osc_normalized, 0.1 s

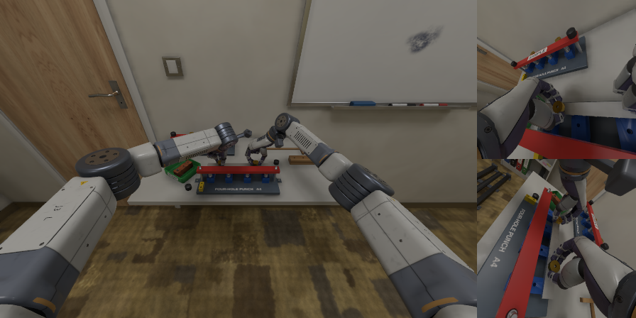R 715 -77 55, 0 0 -100, 26 96 0, 20, tips 15 29 124, 24 64 125, 6 63 124, -10 41 64, -21 39 58. L 714 83 54, 0 0 -100, -88 -48 0, 20, tips 15 -30 124, 24 -65 125, 6 -64 125, -10 -40 63, -21 -40 57. Base. Head 0 38. Camera 136 0 527, 79 0 -62, 0 -100 0

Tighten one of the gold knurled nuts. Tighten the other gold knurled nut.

[0.000, 0.000, 0.000, 0.000, 0.001, -0.233, 0.90, 0.000, 0.019, -0.007, -0.003, -0.013, -0.003, -0.001, -0.007, -0.001, 0.000, 0.000, -0.008, 0.002, 0.000, -0.006, 0.000, 0.000, 0.000, 0.001, 0.000, -0.236, 0.90, 0.000, -0.007, -0.004, 0.000, 0.010, -0.004, 0.001, 0.012, -0.001, 0.000, 0.000, -0.007, 0.000, 0.000, 0.000, 0.000, 0.000, 0.000, 0.000, 0.000]
